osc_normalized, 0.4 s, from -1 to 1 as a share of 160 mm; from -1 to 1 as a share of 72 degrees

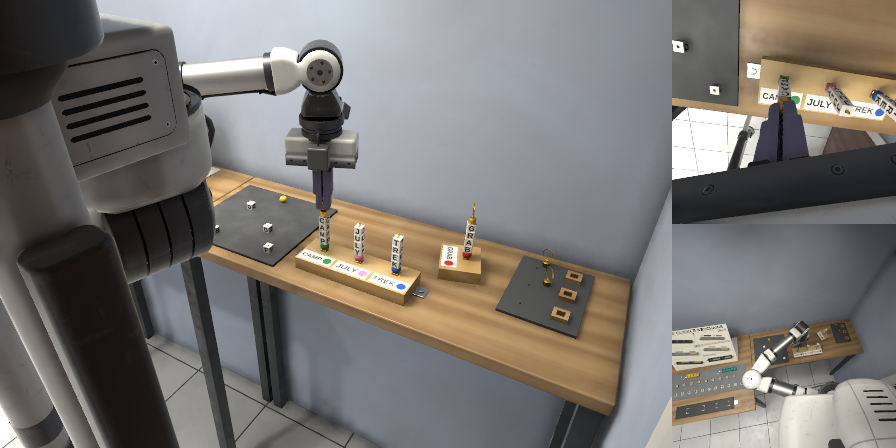R 599 95 924, 0 0 -100, 51 -86 0, 2. Base. Camera 50 -386 1323, 66 54 -52, 63 -77 -1

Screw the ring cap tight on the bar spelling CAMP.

[-0.001, 0.001, 0.006, -0.005, -0.003, -0.667, 1.00, 0.000, 0.000, 0.000]
